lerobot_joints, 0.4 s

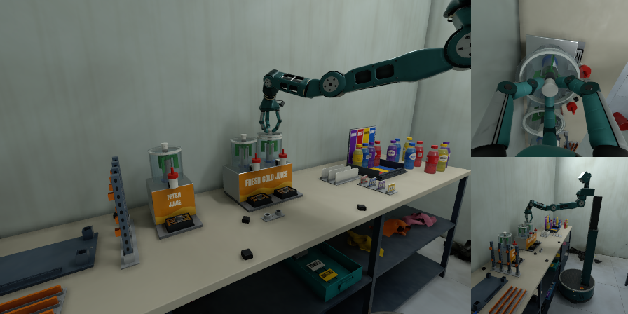R joints -21 73 34 -29 -78 -136, 702 177 314, 0 -2 -100, -91 42 -1, 23, tips 0 -19 152, 17 10 152, -17 10 152. Torso joints 715. Base. Camera -160 854 452, 85 -47 -24, -49 -87 -4
{"j1.pos": -20.8, "j2.pos": 72.7, "j3.pos": 34.3, "j4.pos": -29.0, "j5.pos": -78.3, "j6.pos": -136.2, "grip.pos": 15, "thumb_x.pos": 0.0, "thumb_y.pos": -19.4, "thumb_z.pos": 151.6, "index_x.pos": 17.3, "index_y.pos": 10.0, "index_z.pos": 152.0, "middle_x.pos": -16.7, "middle_y.pos": 9.7, "middle_z.pos": 151.9, "t1.pos": 715.0, "forward.pos": 0.0, "left.pos": 0.0, "turn_left.pos": 0.0}

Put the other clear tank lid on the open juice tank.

{"j1.pos": -20.8, "j2.pos": 71.7, "j3.pos": 33.7, "j4.pos": -29.2, "j5.pos": -77.0, "j6.pos": -135.4, "grip.pos": 5, "thumb_x.pos": 0.0, "thumb_y.pos": -10.4, "thumb_z.pos": 147.5, "index_x.pos": 4.4, "index_y.pos": 2.0, "index_z.pos": 145.0, "middle_x.pos": -4.8, "middle_y.pos": 2.7, "middle_z.pos": 145.9, "t1.pos": 715.0, "forward.pos": 0.0, "left.pos": 0.0, "turn_left.pos": 0.0}
